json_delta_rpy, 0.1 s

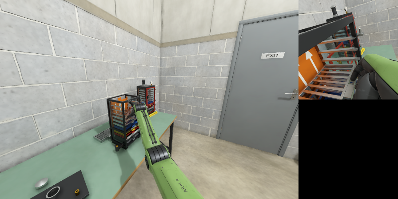R 829 -323 974, 66 35 -66, 49 -87 2, 27, tips 17 18 106, 16 76 107, 6 44 74, -10 40 66. Base. Head -32 15. Camera 129 -50 1303, 82 -51 -26, -53 -85 0

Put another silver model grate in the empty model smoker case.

{"arm": {"position": {"x": -5.8, "y": -3.7, "z": -0.1}, "rotation": {"roll": -0.5, "pitch": 0.3, "yaw": -0.6}}}
